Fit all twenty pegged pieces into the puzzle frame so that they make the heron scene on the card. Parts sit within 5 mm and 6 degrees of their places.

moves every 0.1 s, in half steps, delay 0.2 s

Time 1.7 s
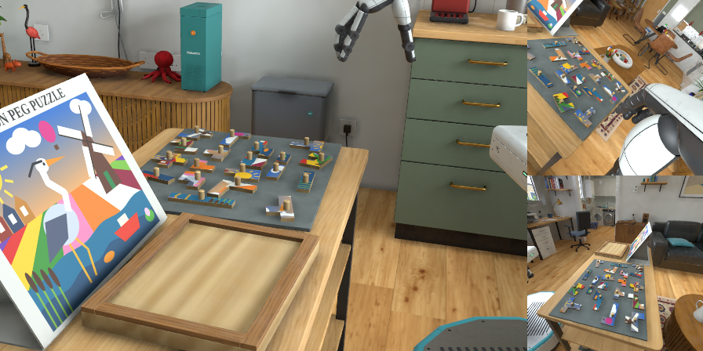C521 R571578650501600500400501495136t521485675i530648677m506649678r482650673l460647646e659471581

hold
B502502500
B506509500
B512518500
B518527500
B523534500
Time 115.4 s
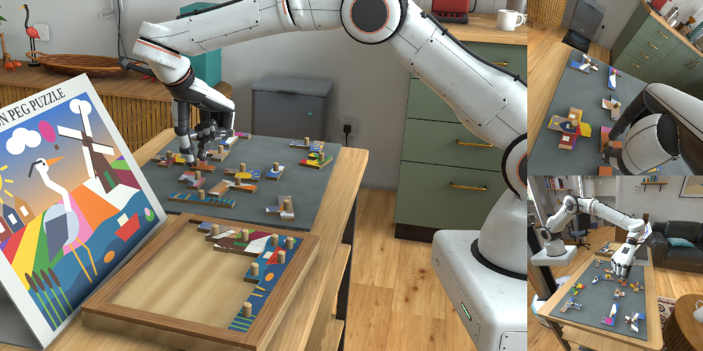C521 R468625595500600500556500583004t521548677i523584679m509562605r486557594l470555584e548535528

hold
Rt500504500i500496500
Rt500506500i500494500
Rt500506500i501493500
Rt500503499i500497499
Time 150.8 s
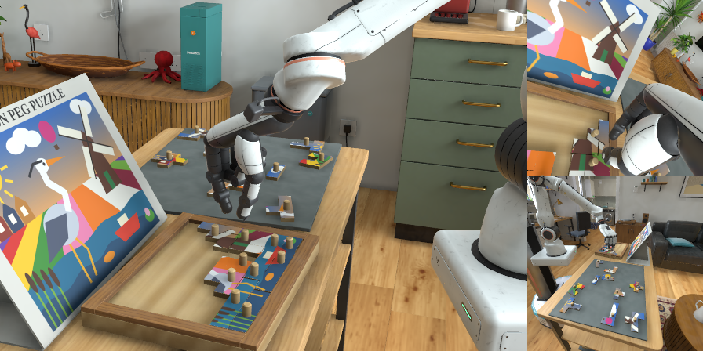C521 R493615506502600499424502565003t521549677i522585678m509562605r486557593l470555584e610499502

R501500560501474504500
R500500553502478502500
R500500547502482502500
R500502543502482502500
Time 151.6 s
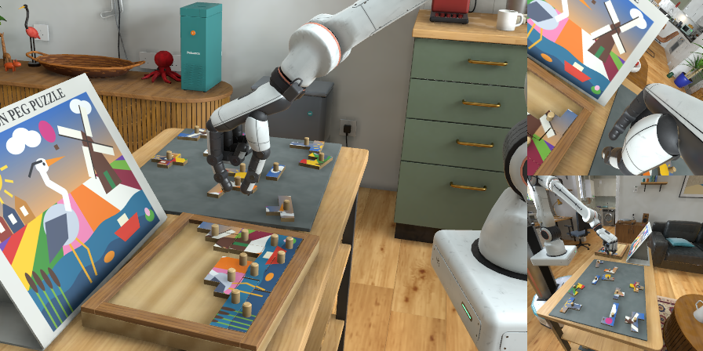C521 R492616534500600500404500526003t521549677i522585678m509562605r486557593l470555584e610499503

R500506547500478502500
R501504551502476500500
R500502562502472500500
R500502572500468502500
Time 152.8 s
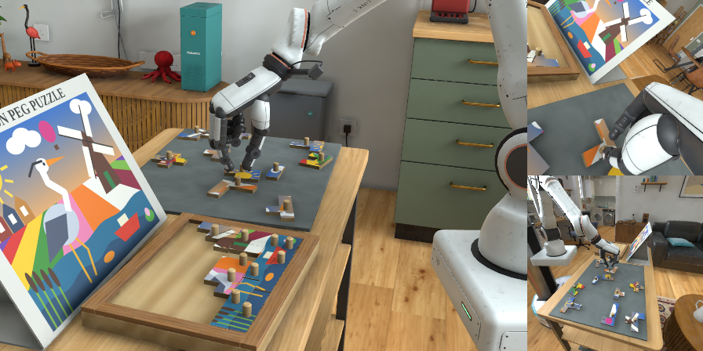C521 R492619569499600500404499471003t521549677i522585678m509562605r486557593l470555584e590505524

hold
hold
hold
R501498496
hold
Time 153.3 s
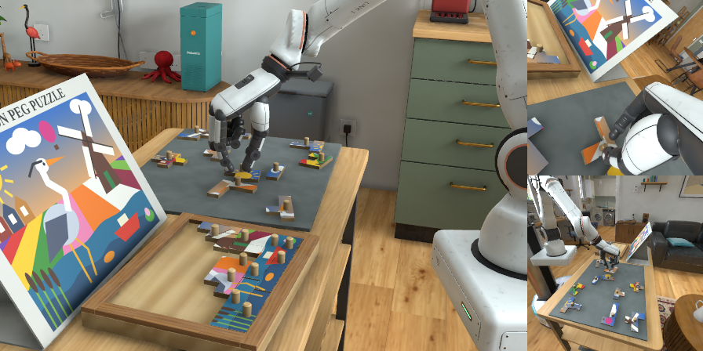C521 R492620570500600500405500469003t521549677i522585678m509562605r486557593l470555584e589505525

R503500497
R502500498
hold
hold
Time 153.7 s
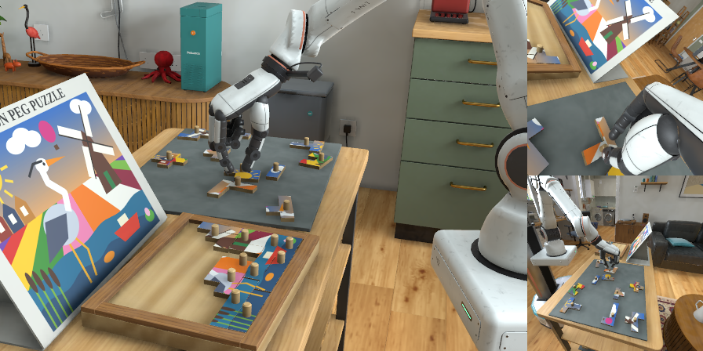C521 R492620569500600500405500470003t521549677i522585678m509562605r486557593l470555584e589505525

R502502498500502500500
R502506498
R500516498
R500524500
R500524500
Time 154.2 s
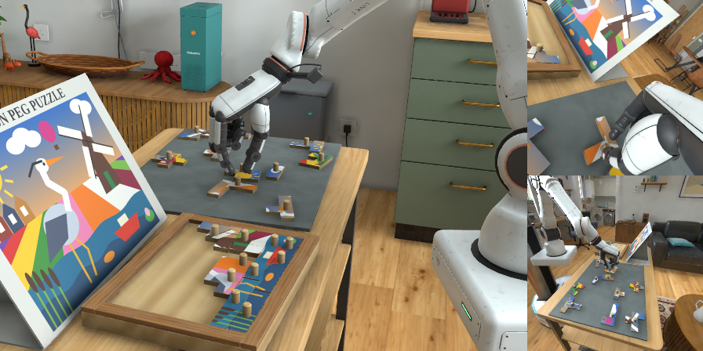C521 R492621569500600500404500470003t521549677i522585678m509562605r486557593l470555584e589505525

R502514500
R502504498
hold
R500498498
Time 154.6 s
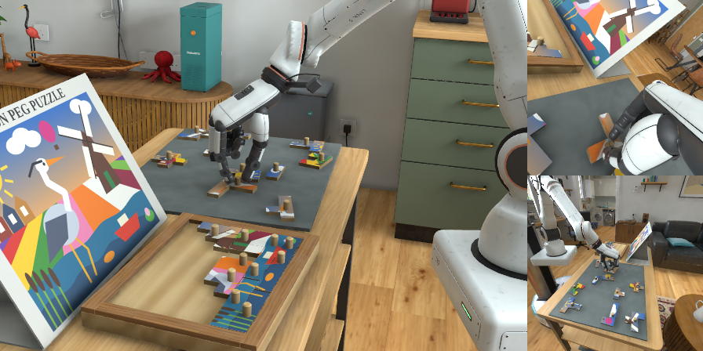C521 R492626569500600500405500470003t521549677i522585678m509562605r486557593l470555584e587506526

hold
Rt500502500i500497500
Rt500506500i500494500
Ri501494500
Rt500503500i501493500
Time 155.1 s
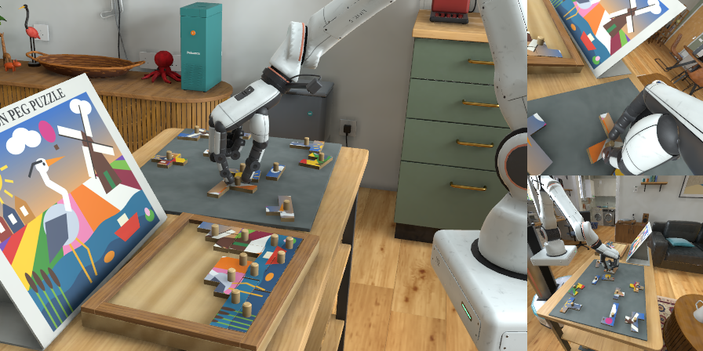C521 R492626569500600500404500470003t521549677i522584679m509562605r486557593l470555584e587506526

Rt500504498i501495498m500500499
Rt501505498i501494498m500500496r500500496l500501497
Rm500499495l501500496
Ri501496498m500500495r500500496l501500496
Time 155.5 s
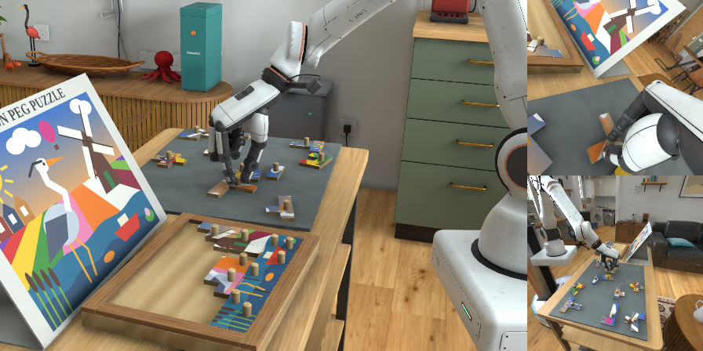C521 R492626569500600500404500470000t521551677i523580679m509562605r486557593l470555584e587506526

Rm500500496r500500496l500501497
R502492500
R502484500m500501497r500501497l500501498
R500472500
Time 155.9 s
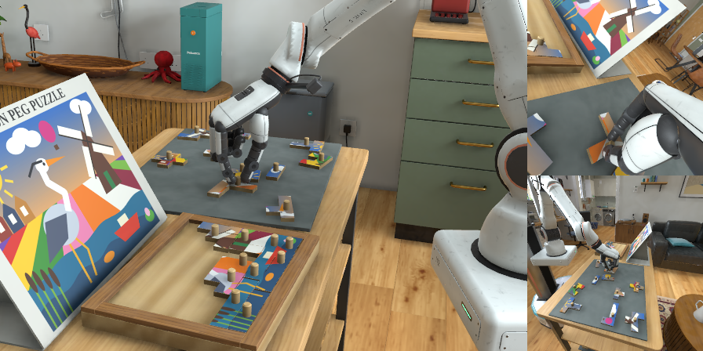C521 R492626569500600500404500470000t521552677i523581678m509562599r486557589l470556580e587506526

R500464498i500495499m500500498r499502498l501500499
R502468498
R502480498
hold
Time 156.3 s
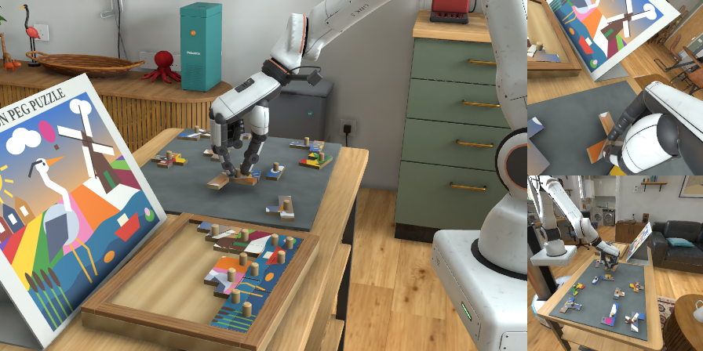C521 R492621569500600500404500470000t522552677i523581678m509563596r486558586l470557578e589505524

R500498500
hold
hold
R502492482
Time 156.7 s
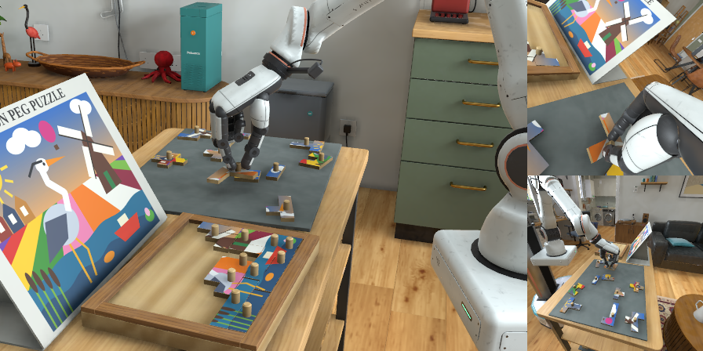C521 R492618569500600500404500470000t522552677i523581679m509562596r486559585l470557578e590505524

R503486462
R502482437500498500500
R502482416
R503480396500496500500
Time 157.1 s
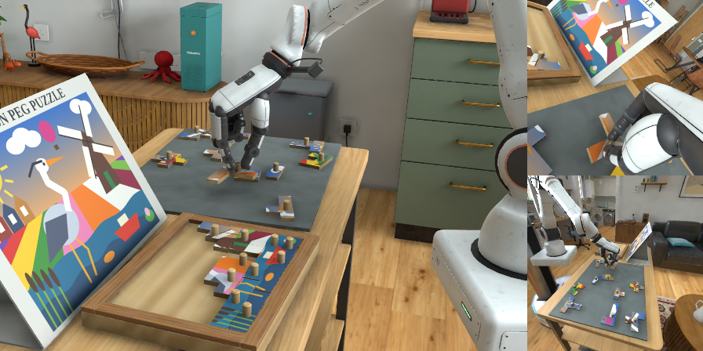C521 R492618567500600500404500470000t522552677i523581679m509562596r486559585l470557577e592504522

R502478382
R502482375498496502500
R504488374498496502500
R504494376498496500500
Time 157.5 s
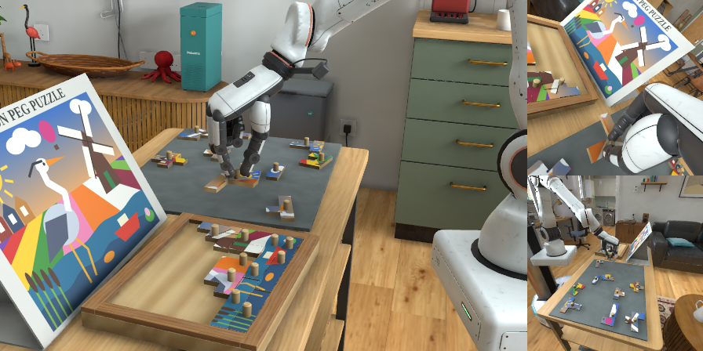C521 R492613544500600501405500469000t522552677i523581679m509562596r486559585l470557577e599500511

R504496374498496500500
R504498376
R503498378498496502500
R502502390
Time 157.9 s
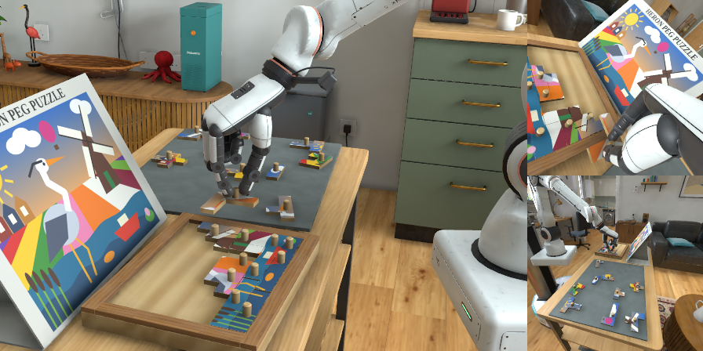C521 R492612517500600501406501466000t522552677i523581679m509562596r486559585l470557577e608499504

R503504404
R504510429496498499500
R500516453
R499522475498498502500
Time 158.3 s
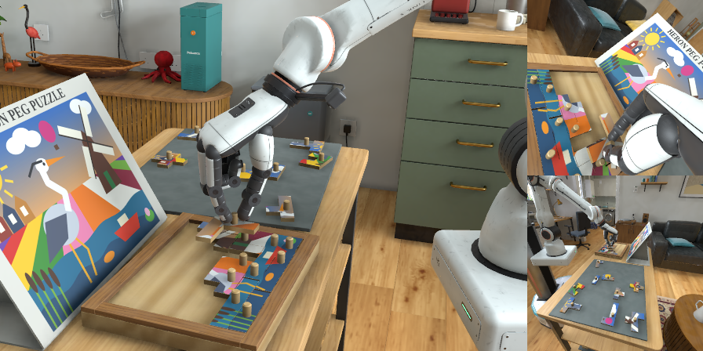C521 R493613493500600501406500465000t522552677i523581679m509562596r486559585l470557577e613499502

R502524492
R502518502
R500510502
R500504500
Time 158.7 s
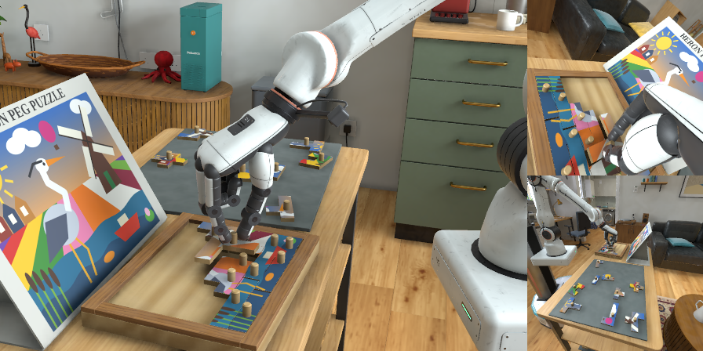C521 R493616486500600501407500463000t522552677i523581679m509562596r486559585l470557577e610499502

hold
hold
hold
hold
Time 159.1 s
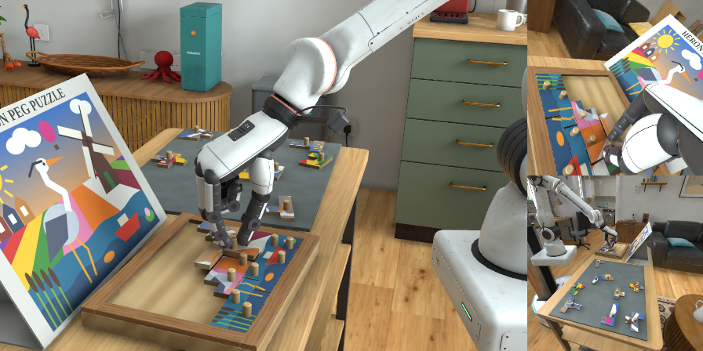C521 R493619486500600500407500463000t522552677i523581679m509562596r486559585l470557577e609499502

hold
R499498504
hold
hold
R502500500
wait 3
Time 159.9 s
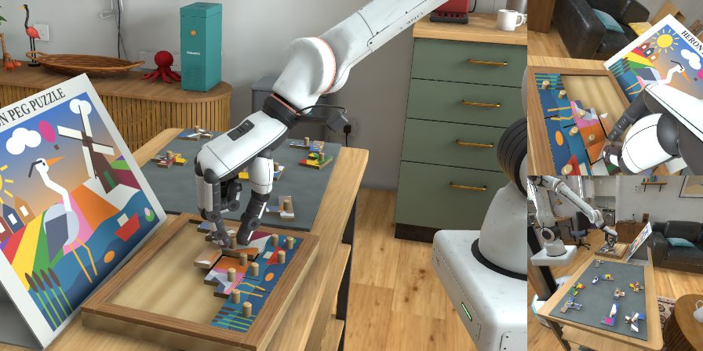C521 R493619487500600500407500463000t522552677i523581679m509562596r486559585l470557577e609499502

R502500500
R502504500
R500506500
R500506500
R502506500
R504506501
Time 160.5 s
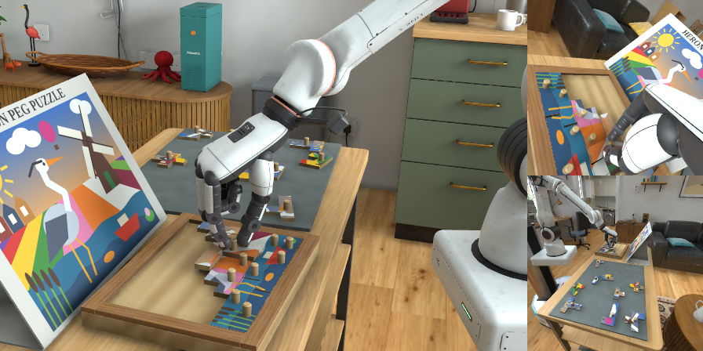C521 R493620487500600500407500463000t522552677i523581679m509562596r486559585l470557577e609499502

R504504501
R502502500
R502504500
hold
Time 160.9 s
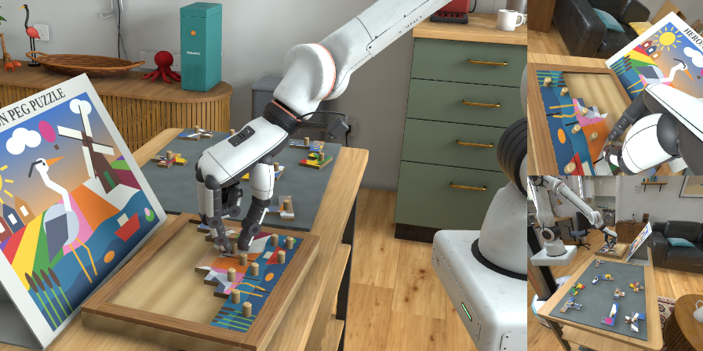C521 R493621487500600500407500463000t522552677i523581679m509562596r486559585l470557577e608499502

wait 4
R502498500
hold
hold
R500500502
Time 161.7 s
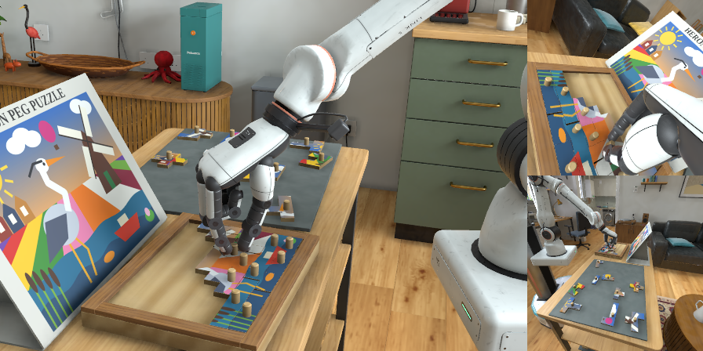C521 R494622487500600500407500463000t522552677i523581679m509562596r486559585l470557577e608499502

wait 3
Rt500502499i500497499
Rt499500500i500499500l500500501
Rt500499500i500501500l500500501
Rt500499500i500502500l501500500
Rt501498500i500503500l501500500
Rt500497500i499503500
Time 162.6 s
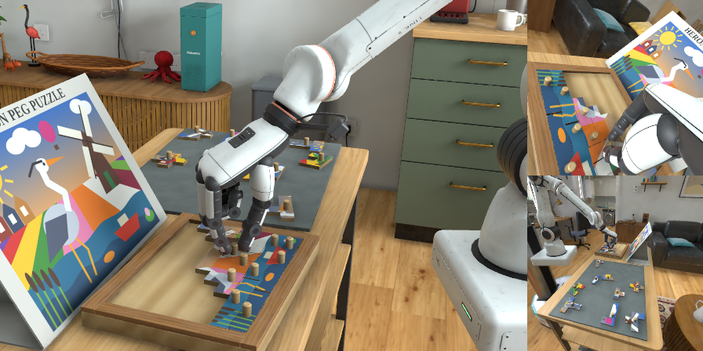C521 R493622487500600500407500463000t521550677i522581679m509562596r485559585l469557578e608499502

hold
Rt500499500m500500503r500500503l500500502
Rt500501500i500501500r500498506l501498504
Rm500500503r500498507l501498504
Rm499500503l501499504
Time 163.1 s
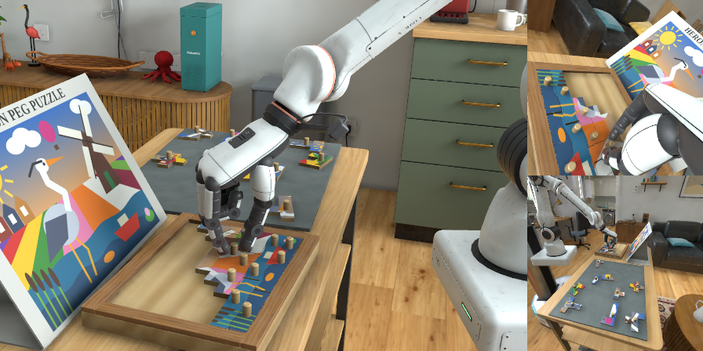C521 R493622487500600500407500463005t522547677i522584679m509562597r485559587l469557579e608499502

Rm499500503r500500503
R502496500m500500503
R502488500500502500500m500500503l500500501
R501476506m500500503
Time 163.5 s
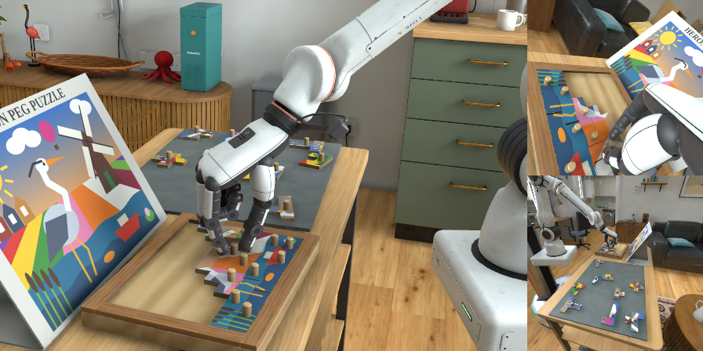C521 R493622487500600500407500463004t522548677i522585679m509562601r486557593l470555584e608499502

R499466514500500500500m500500503
R497468538
R492480570500498500500
R490492600
